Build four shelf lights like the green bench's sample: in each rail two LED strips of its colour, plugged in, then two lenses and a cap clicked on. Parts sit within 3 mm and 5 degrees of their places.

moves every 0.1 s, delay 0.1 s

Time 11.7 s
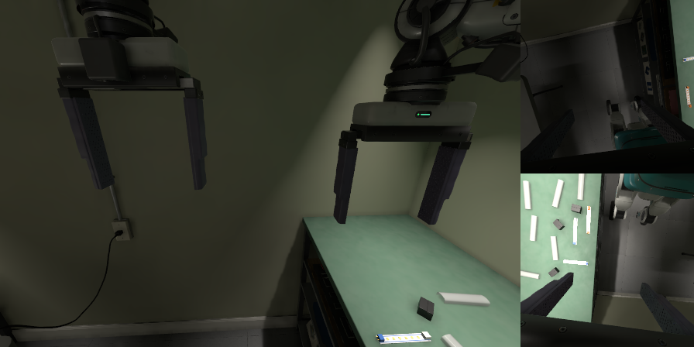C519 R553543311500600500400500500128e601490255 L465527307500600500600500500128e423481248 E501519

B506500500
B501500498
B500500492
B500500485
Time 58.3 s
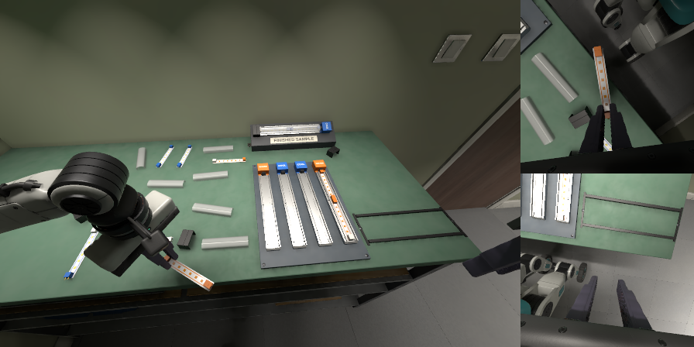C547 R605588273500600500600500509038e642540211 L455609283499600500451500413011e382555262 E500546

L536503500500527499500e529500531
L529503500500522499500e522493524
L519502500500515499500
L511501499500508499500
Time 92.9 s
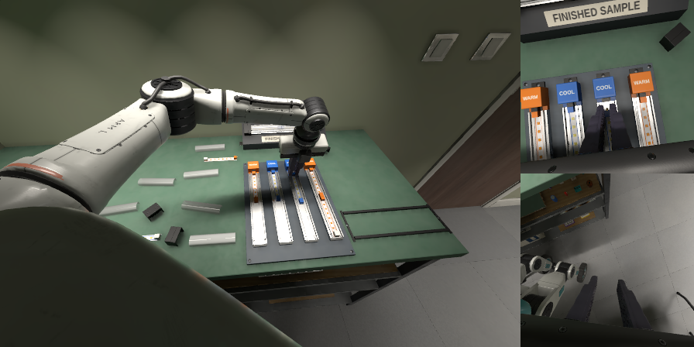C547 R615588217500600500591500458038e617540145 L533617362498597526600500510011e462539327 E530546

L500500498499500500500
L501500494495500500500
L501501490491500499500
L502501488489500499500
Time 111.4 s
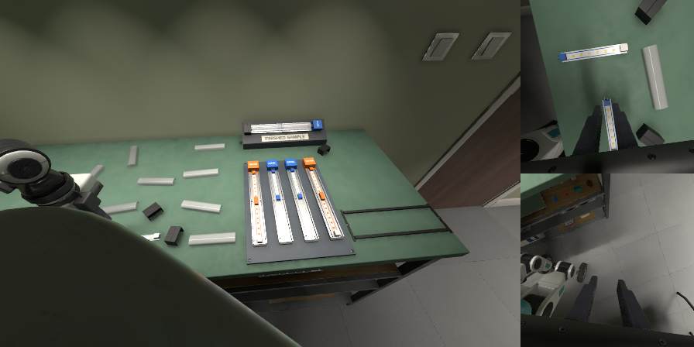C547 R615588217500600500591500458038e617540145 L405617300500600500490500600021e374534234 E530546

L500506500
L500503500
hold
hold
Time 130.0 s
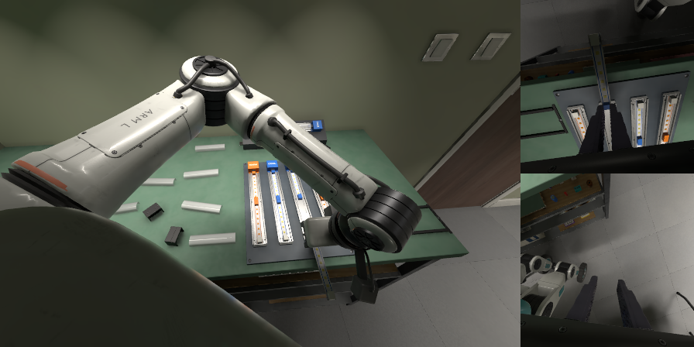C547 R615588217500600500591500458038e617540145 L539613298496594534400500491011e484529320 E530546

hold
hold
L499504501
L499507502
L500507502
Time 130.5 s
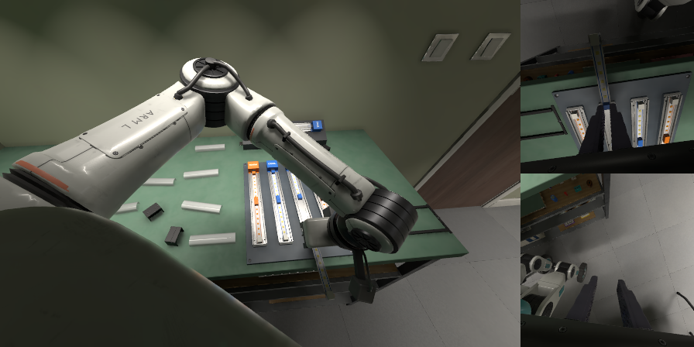C547 R615588217500600500591500458038e617540145 L539614299496594534400500490011e484530320 E530546

L500506502
L500504503
L499502505
L499502507
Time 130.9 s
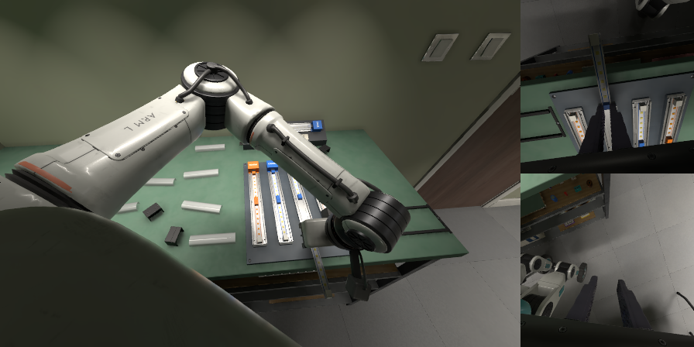C547 R615588217500600500591500458038e617540145 L539616300496594534400500490011e484531320 E530546

L499502508
L500502510
L499501512
L498501514
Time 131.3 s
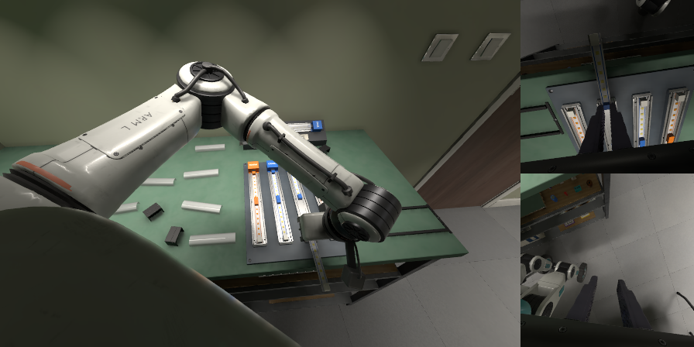C547 R615588217500600500591500458038e617540145 L539617304497594534400500490011e482532322 E530546

L499500514
L499500509
hold
hold
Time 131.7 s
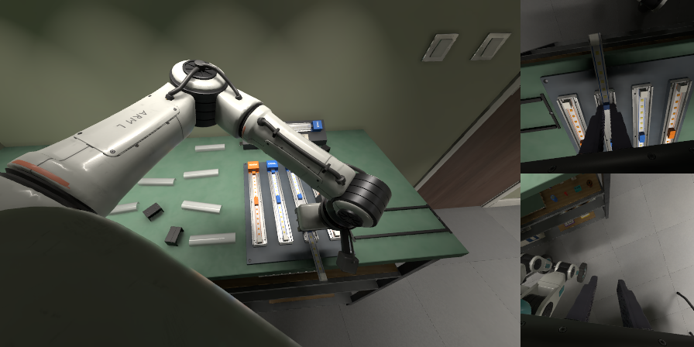C547 R615588217500600500591500458038e617540145 L538617308497594534400500490011e479531323 E530546

hold
L500500508
L499500517
L497500527
L497500533
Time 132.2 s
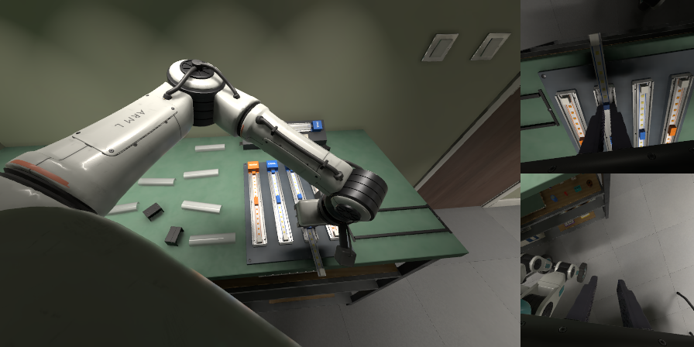C547 R615588217500600500591500458038e617540145 L538617312496594534400500490011e477531323 E530546

L497500534
L498500530
L498500522
L498500513500500500510
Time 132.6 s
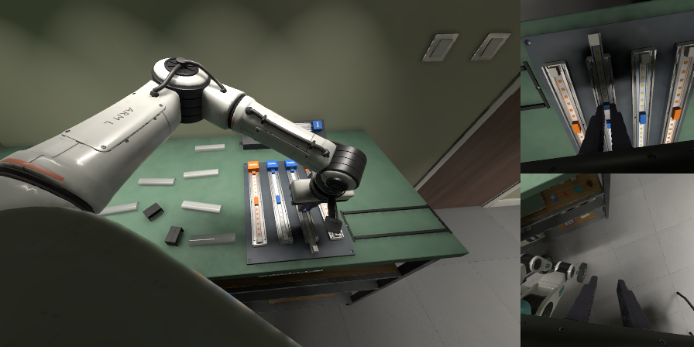C547 R615588217500600500591500458038e617540145 L537617326496594534400500490011e471531325 E530546

L499500506500500500508
L500500502
hold
hold
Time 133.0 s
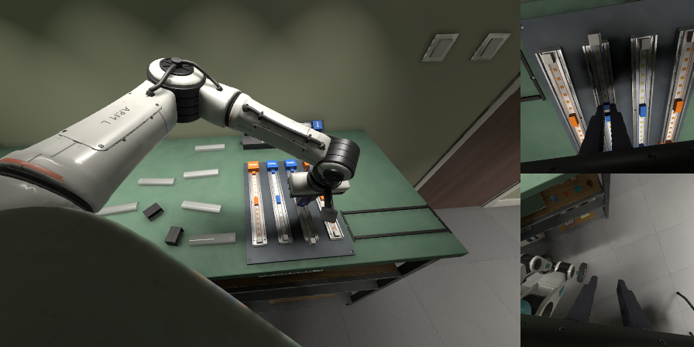C547 R615588217500600500591500458038e617540145 L536617329496594534400500490011e469531326 E530546

hold
L500500499499500500500
L501501494494500499500e496499501
L501502490488500498500e492501502
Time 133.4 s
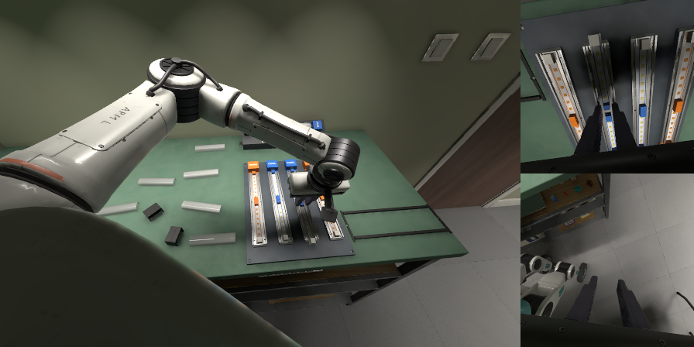C547 R615588217500600500591500458038e617540145 L536617329497595532400500490019e469531326 E530546

L501501489485500498500
L501502488484500499500
L501502487485500499500
L501501488486500499500
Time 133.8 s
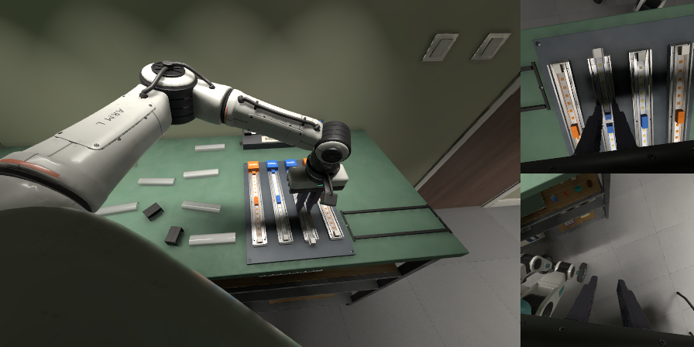C547 R615588217500600500591500458038e617540145 L537617324499599510400500490019e465533327 E530546

L501500493491500499500
hold
L500500499
L500500499500500500481
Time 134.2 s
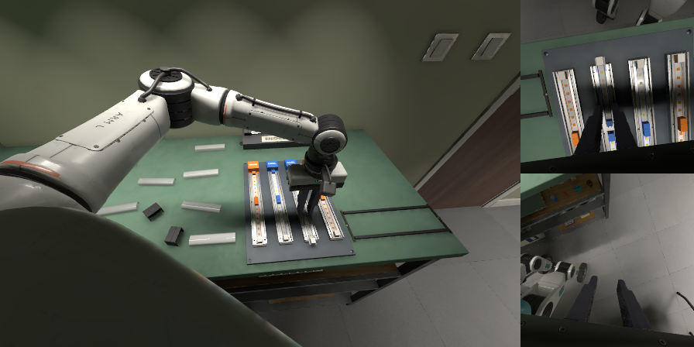C547 R615588217500600500591500458038e617540145 L537617321500600500400500490019e463535327 E530546

hold
hold
hold
hold
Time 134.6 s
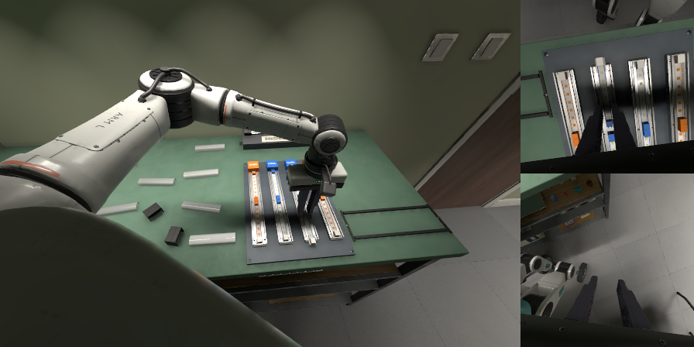C547 R615588217500600500591500458038e617540145 L537617321500600500400500490006e463535327 E530546

hold
L500500501
L500500503
L499500505
L499500509
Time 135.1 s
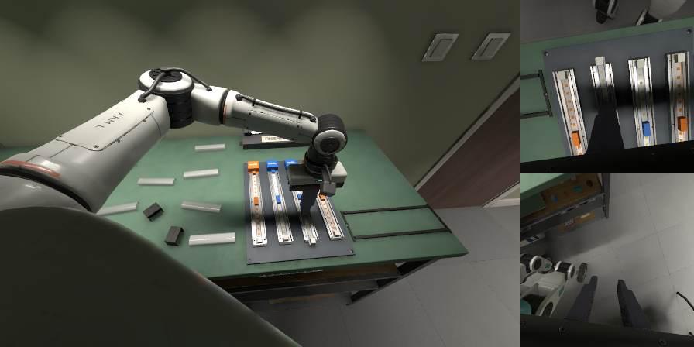C547 R615588217500600500591500458038e617540145 L537617322500600500400500490000e463535327 E530546

L499500513
L499500515501500500500
L498501515502500500500
L498500515503500500500
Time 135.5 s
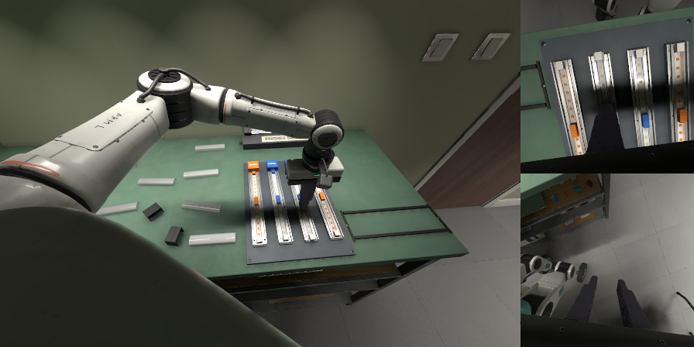C547 R615588217500600500591500458038e617540145 L536617327500600500400500490000e463536327 E530546

L498500520504500500500
L498500524505499500500
L498500526506498500500
L498500526
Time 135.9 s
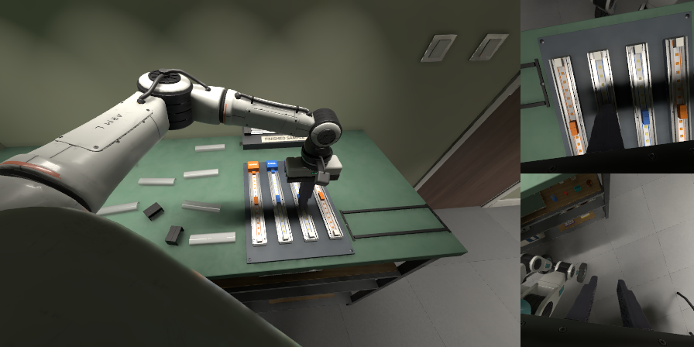C546 R615588218500600500591500458038e617541146 L536618328500600500400500492000e462536328 E530546

hold
hold
L499500512505498500500
L499499501502498500500e499495501
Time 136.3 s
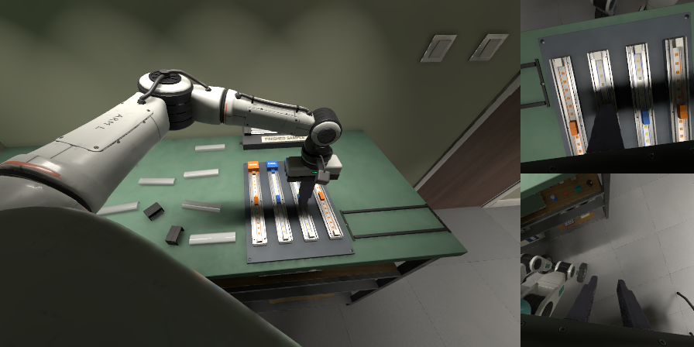C546 R615588218500600500591500458038e617541146 L536618328500600499400500492000e463537328 E530546

L499493499
L495486500502498500538
L479480505502493500500
L461481509501487500500
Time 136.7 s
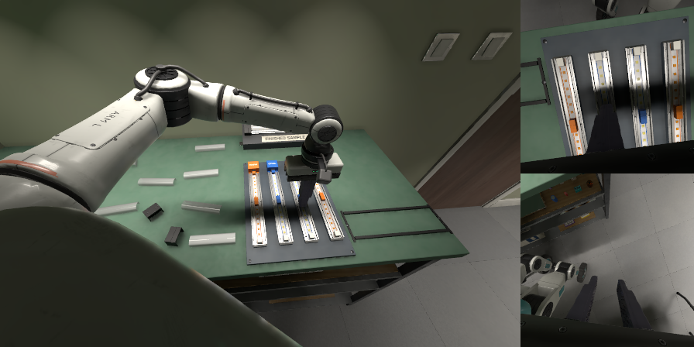C547 R615588217500600500591500458038e617540145 L535615327500600499401500489000e461534328 E530546

L449488511500483500500
L444494512500481500500e445493497
L442498512500480501500e446495493
L442500512499480501500e447500489
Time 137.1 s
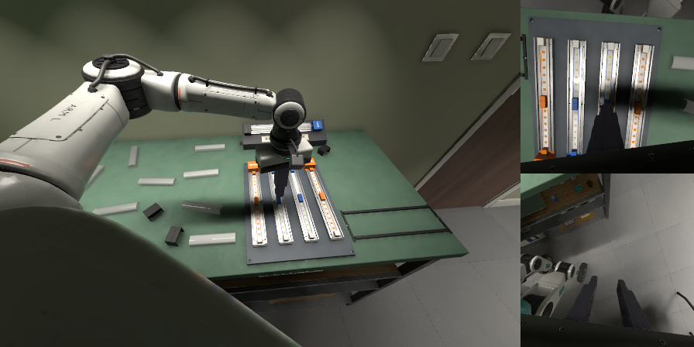C547 R615588217500600500591500458038e617540145 L515609332501600500406501466000e440531328 E530546

L442501513499480501500e448502485
L442501513500480501500e450502481
L442500513500480501500e452502477
L442500513500480500500
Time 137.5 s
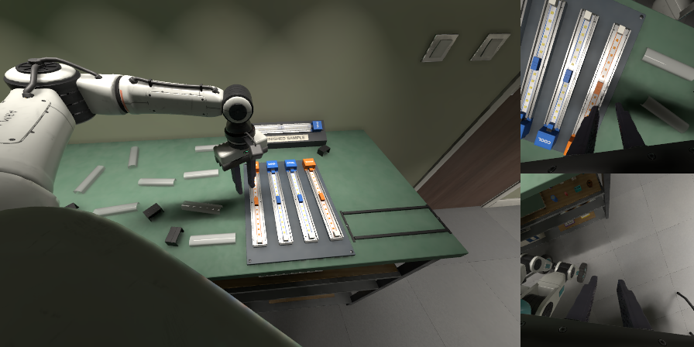C547 R615589217500600500591500458038e617540145 L489609337500600500421500439038e416532321 E530546

L442500513500480500500
L442500513499480501500
L442500513499480501500
L442500513500481501500
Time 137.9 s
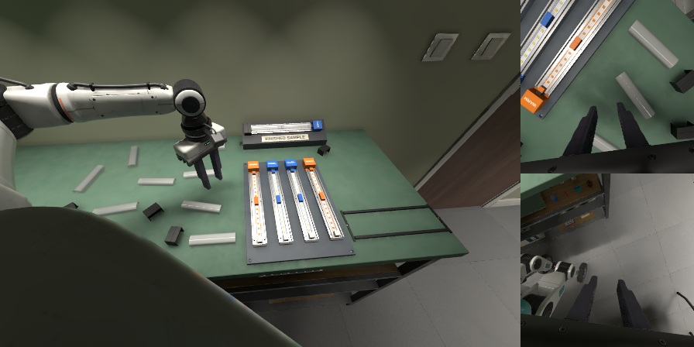C547 R615588217500600500591500458038e617540145 L464609342501600500443500418038e397533308 E530546

L442501513500481501500
L442503513500480501500
L443505513500480501500
L445507513500481501500
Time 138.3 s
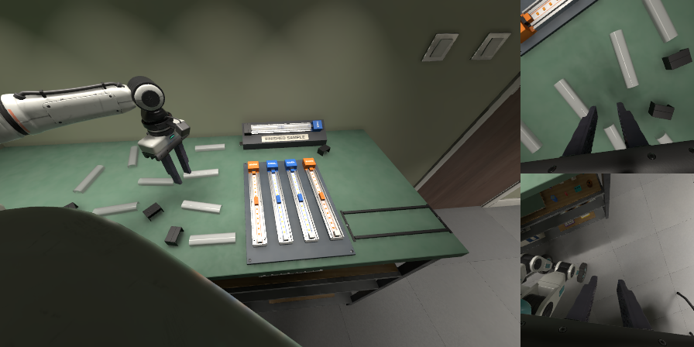C547 R615588217500600500591500458038e617540145 L438609348501600499471500404038e386536294 E530546

L452508511501484501500
L463507508501487501500
L476505505500491500500
L486504503500495500500
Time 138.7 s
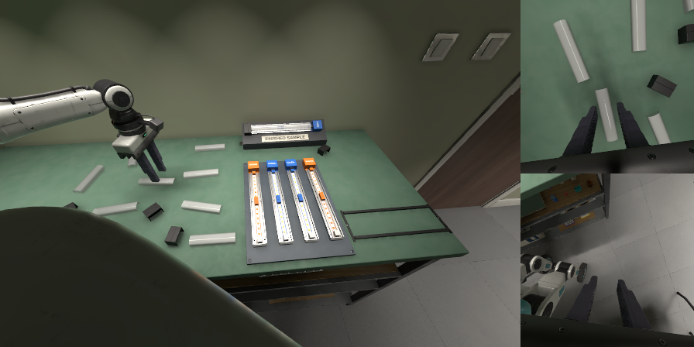C547 R615588217500600500591500458038e617540145 L417612352500600500495500400038e381536287 E530546

L493502502
hold
hold
hold
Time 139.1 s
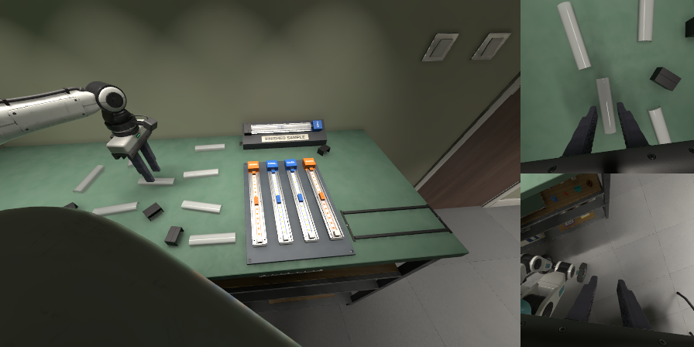C547 R615588217500600500591500458038e617540145 L413613353500600500500500400038e381536286 E530546

L499506501
L498513502
L498516501
L499515500
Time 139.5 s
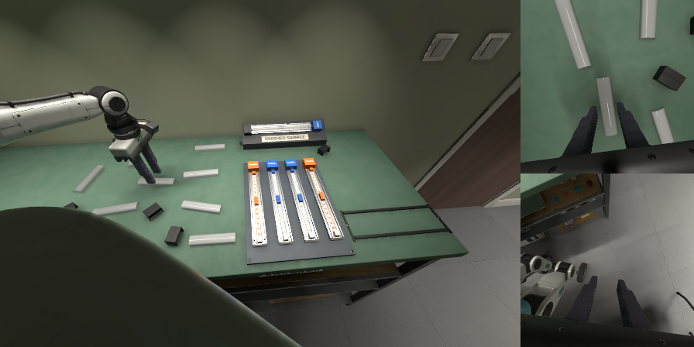C547 R615588217500600500591500458038e617540145 L412617354500600500500500400038e381536286 E530546

L500511500
L500507500
hold
hold
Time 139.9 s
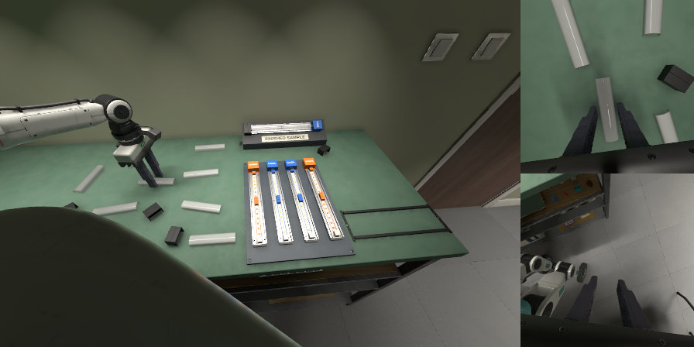C547 R615588217500600500591500458038e617540145 L412621354500600500500500400038e381536287 E530546

L500500500500500500462
hold
hold
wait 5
L500492500
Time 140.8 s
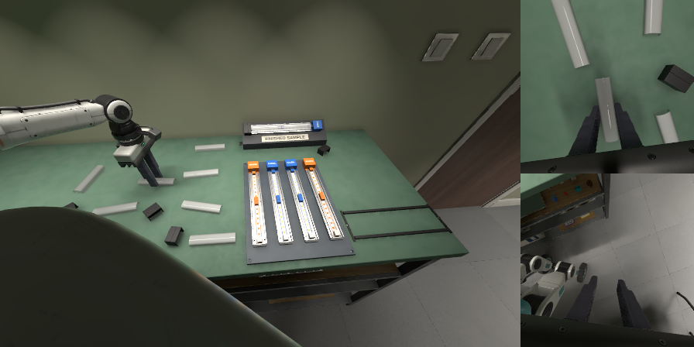C547 R615588217500600500591500458038e617540145 L412621354500600500500500400028e381536287 E530546

L502483500500499500500
L511475499500494500500
L523470498500488500500
L537475496500480501500
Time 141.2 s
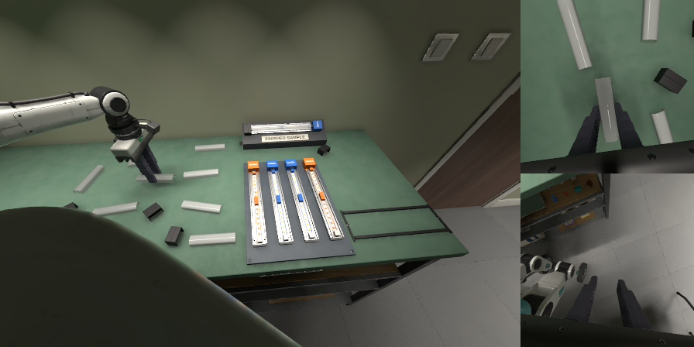C547 R615588217500600500591500458038e617540145 L414615353500600500504500400028e381536287 E530546

L548484495500474500500
L554493495499471500500
L555498494499469499500e519496527
Re500497499 L555500494500469499500e522493528
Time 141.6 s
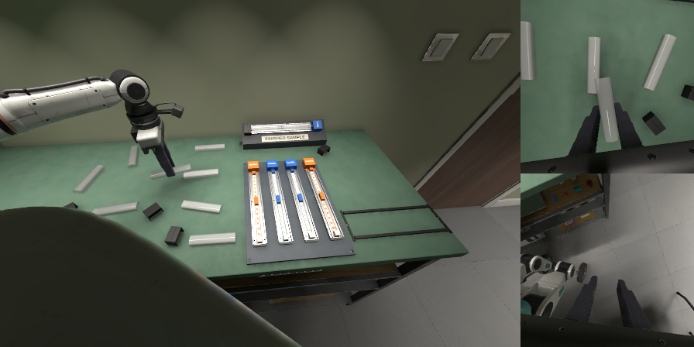C547 R615588217500600500591500458038e617540145 L434607352499600500539500408028e386536294 E530546

L555500494500469499500e525493528
L556500495500469500500e529493529
L556501494500469500500
L555501494500469499500
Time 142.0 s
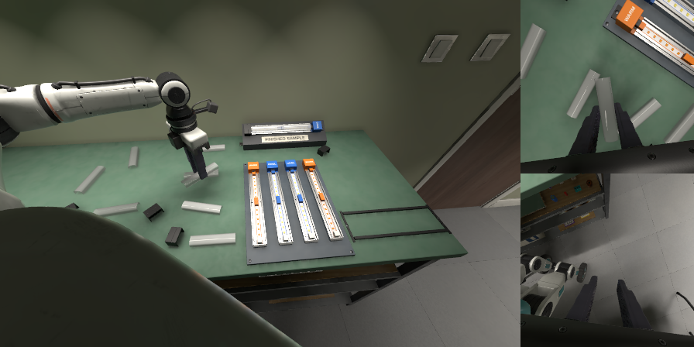C547 R615589217500600500591500458038e617541145 L458608349499600500576501435028e397533307 E530546

L555503494500470499500
L555505495500470499500
L553507495500470499500
L545508496500474499500e537498516
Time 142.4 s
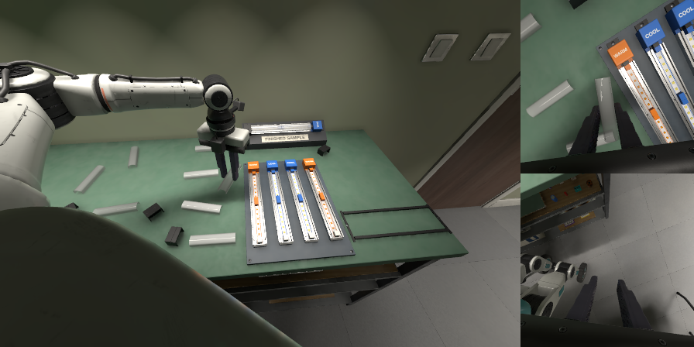C547 R615588217500600500591500458038e617540145 L482609347499600500597501475028e414532319 E530546

L536508497501480499500
L524505498501487499500
L513504498500492500500
L505502500
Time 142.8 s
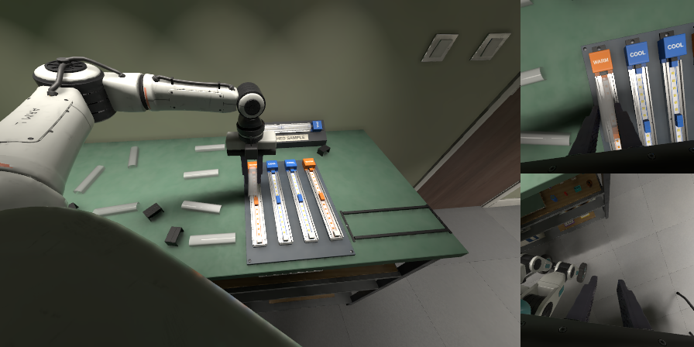C547 R615588217500600500591500458038e617540145 L499612346500600500600500506028e427532325 E530546

hold
L500500500
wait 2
L500504500
L500509500
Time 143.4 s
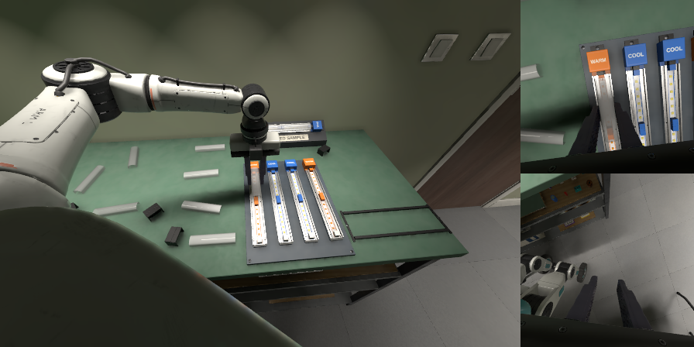C547 R615588217500600500591500458038e617540145 L500612346500600500600500509028e429532325 E530546

L499511500
L500509500
L500506500
L500504500
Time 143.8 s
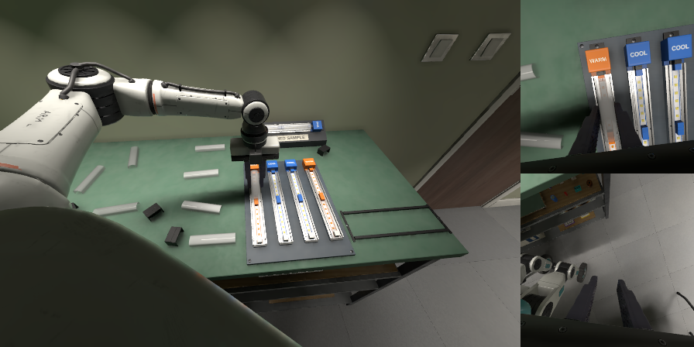C547 R615588217500600500591500458038e617540145 L500616346499600500600501509028e429534326 E530546

L498503500
L497503500
L496503500
L495503501500500500500
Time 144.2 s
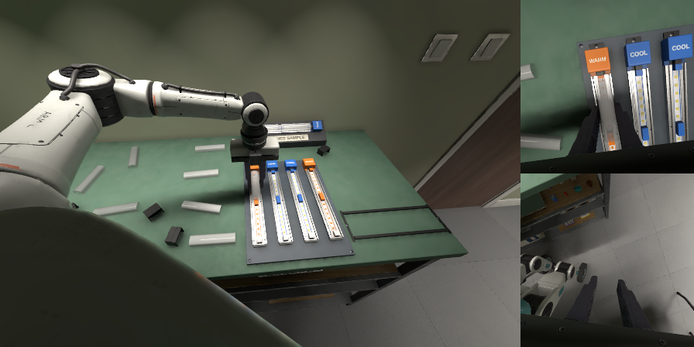C547 R615588217500600500591500458038e617541145 L500617346500600500600500509028e429534326 E530546

L497503503
L500503504
L500504502
L500504501
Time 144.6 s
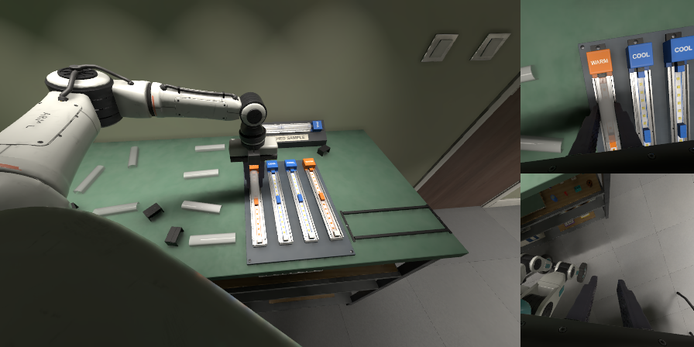C547 R615588217500600500591500458038e617540145 L499617346500600500600500509028e429535325 E530546

L500508500
L500511500
L500514500
L500516500
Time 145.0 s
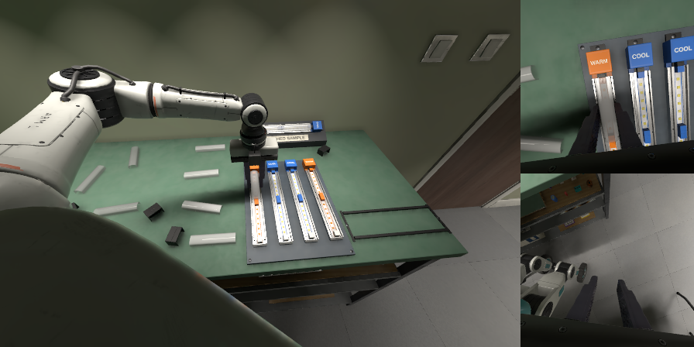C546 R615589218500600500591500458038e617541145 L500618347500600501600500509028e429535326 E530546

hold
hold
L500510500
L500504499
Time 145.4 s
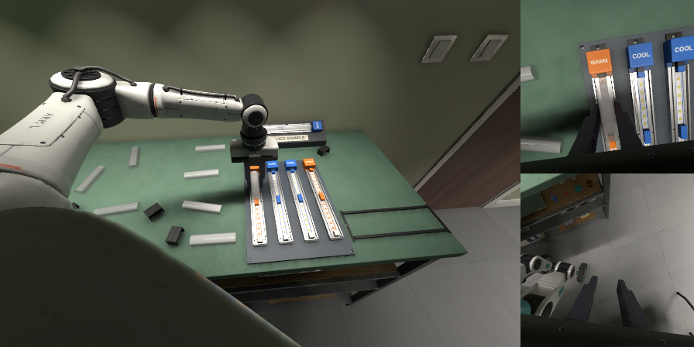C546 R615589218500600500591500458038e617541146 L500618347500600501600500509028e429535326 E530546

L500500499
L500497499
L500496500
hold
hold
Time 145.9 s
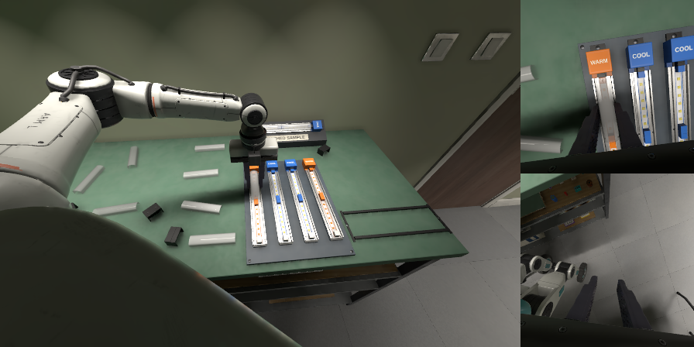C547 R615588217500600500591500458038e617540145 L499618346500600501600500509028e428535325 E530546

L500498499499500500510
L500500499
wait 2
L500500500
hold
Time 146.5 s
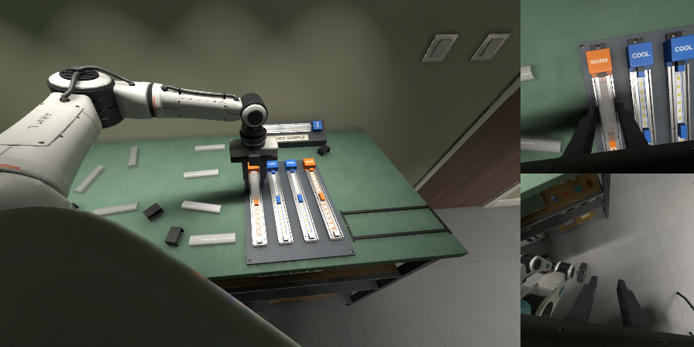C547 R615588217500600500591500458038e617540145 L499618346500600500600500509038e429535325 E530546

hold
hold
L498494500500498500500
L495486501500495500500e494491498
L484483506500484500500
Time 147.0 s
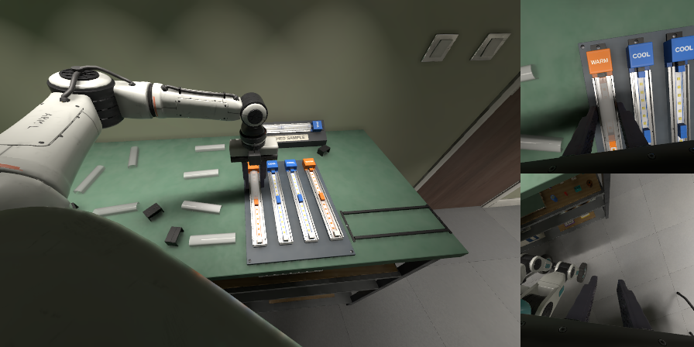C547 R615588217500600500591500458038e617540145 L499617346500600500599500511038e428535325 E530546

L471486510500473500500
L464492513500467500500
L462496514500464500500
L461499514500463500500
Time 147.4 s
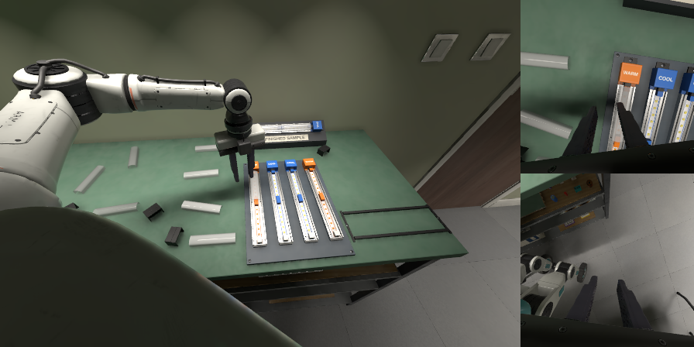C547 R615588217500600500591500458038e617541145 L488611350500600500590500545038e419532322 E530546

L461500514500463500500e476499487
L461502514500464500500
L462502513500464500500
L462504513500463501500
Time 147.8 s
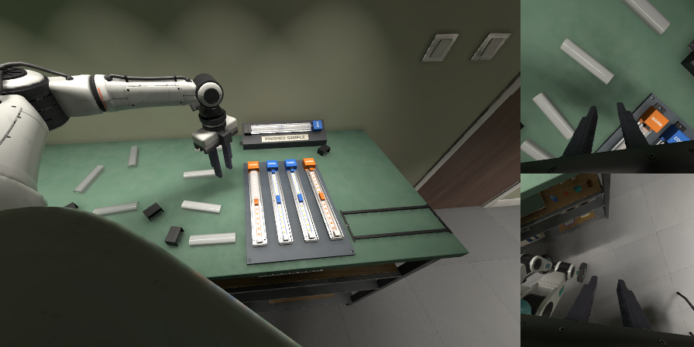C547 R615588217500600500591500458038e617541145 L471610356501600500552500585038e408532316 E530546

L462505513500464501500
L467505512500470500500
L474505509500476500500
L483504506500484500500
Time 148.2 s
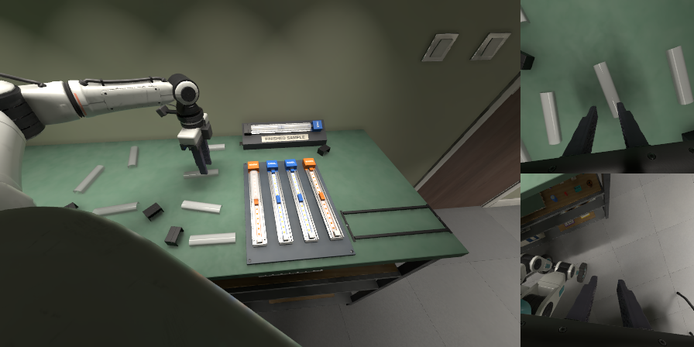C547 R615588217500600500591500458038e617540145 L455612361500600500502500600038e400534311 E530546

L490502504500491501500
L496501502500496501500
hold
hold
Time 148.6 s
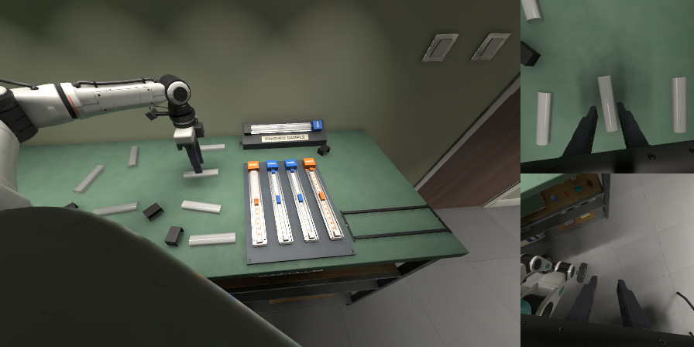C547 R615588217500600500591500458038e617540145 L450613363500600500485500599038e399534309 E530546

hold
L500506500
L500513501
L500516501
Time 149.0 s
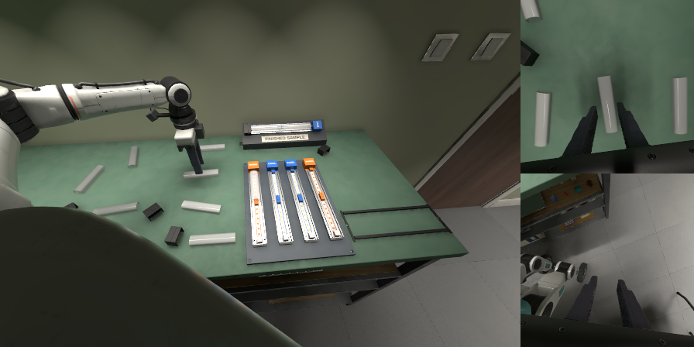C547 R615588217500600500591500458038e617540145 L450615363500600500485500599038e399535309 E530546

L500514501e500501501
L500511500e500500500
L500506500e500499500
L500503500
